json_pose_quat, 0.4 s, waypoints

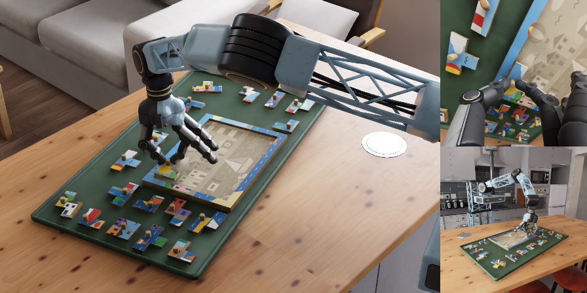R 869 -118 60, -8 4 -100, -91 -40 6, 9, tips 0 -19 176, 30 116 165, 0 13 178, -30 116 164. Base. Camera 73 1161 1160, 37 -73 -58, -90 -44 -3
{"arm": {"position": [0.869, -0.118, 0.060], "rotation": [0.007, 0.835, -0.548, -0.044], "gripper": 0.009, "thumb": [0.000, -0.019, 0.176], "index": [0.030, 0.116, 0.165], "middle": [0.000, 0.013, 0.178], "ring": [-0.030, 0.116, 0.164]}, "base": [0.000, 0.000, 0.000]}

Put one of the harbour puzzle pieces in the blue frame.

{"arm": {"position": [0.872, -0.115, 0.051], "gripper": 0.000, "thumb": [0.000, -0.018, 0.175], "index": [0.030, 0.116, 0.164], "middle": [0.000, 0.010, 0.177]}}
